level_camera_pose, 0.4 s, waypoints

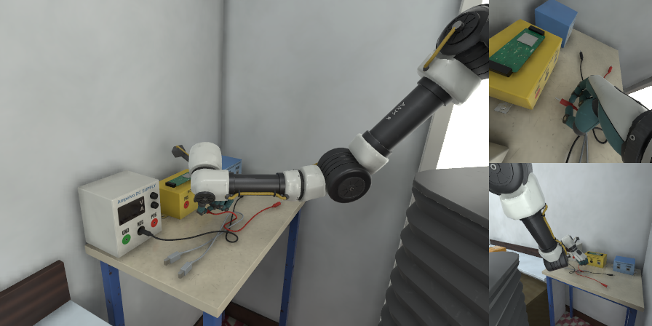R -87 413 735, -27 96 6, 54 10 83, 1, tips 18 34 106, 19 56 108, 7 45 63, -10 42 56, -22 42 51. Camera 442, 1 33 94, 100 -4 0
R478603434473596506554510583001t500500500i500500500m500500500r500500500l500500500

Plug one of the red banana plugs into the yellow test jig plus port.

R477603435470595506549510587000t501508495i502492495l501499501
